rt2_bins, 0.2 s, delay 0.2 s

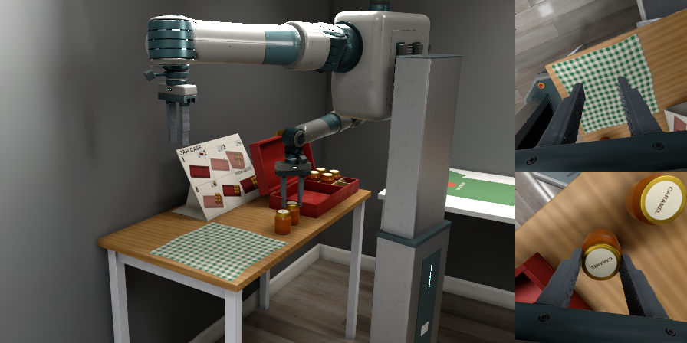R 409 -60 79, 0 0 -100, 56 83 0, 51. L 428 452 396, 0 0 -100, 100 -3 0, 46. Base. Camera -736 1334 700, 66 -70 -26, -72 -69 1

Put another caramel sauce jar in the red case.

0 130 109 150 128 128 132 180 128 128 128 128 128 128 163 128 128 128
